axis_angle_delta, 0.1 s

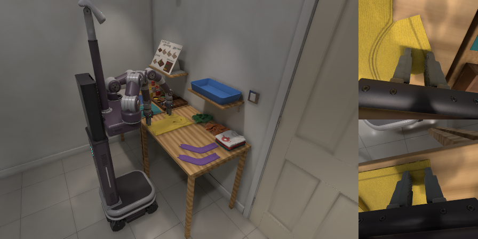R 307 129 19, 0 1 -100, -1 100 1, 25. L 561 204 15, 0 0 -100, -1 100 0, 26. Base. Camera -292 -1295 951, 47 72 -50, 84 -54 2

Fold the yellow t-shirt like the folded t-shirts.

right position: 0.0 0.0 -0.3
left position: 0.0 -0.1 -0.3
base: 0.0 0.0 0.0
